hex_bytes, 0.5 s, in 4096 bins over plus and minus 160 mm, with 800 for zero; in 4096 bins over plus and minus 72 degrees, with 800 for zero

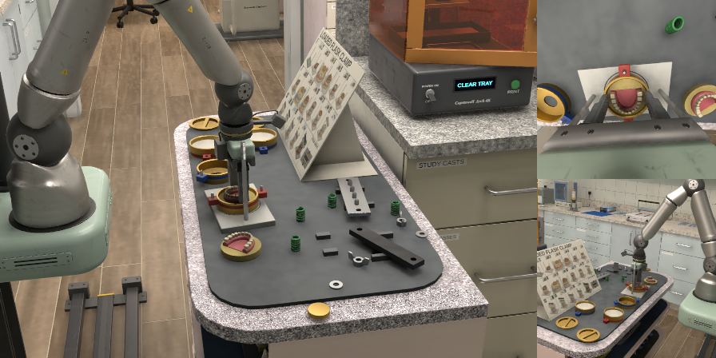R -78 683 1355, 0 100 0, 27 0 -96, 64. Base. Camera 741, -1 44 90, 100 3 0

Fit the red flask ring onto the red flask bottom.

80F7FF72C8008008006A9800800800
